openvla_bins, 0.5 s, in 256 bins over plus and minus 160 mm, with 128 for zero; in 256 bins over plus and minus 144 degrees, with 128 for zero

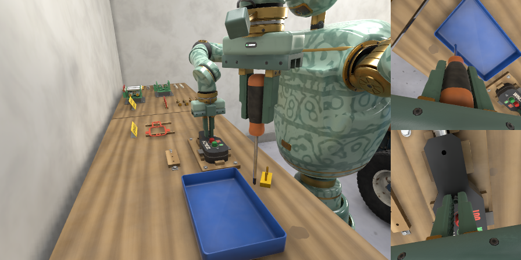R 49 12 814, 6 93 36, 97 -13 19, 8. L 102 -28 373, 5 93 36, -69 -23 69, 29. Base. Camera 375, -5 -93 -35

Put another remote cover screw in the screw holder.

106 109 113 128 128 128 12 128 128 128 128 128 128 0 128 128 128
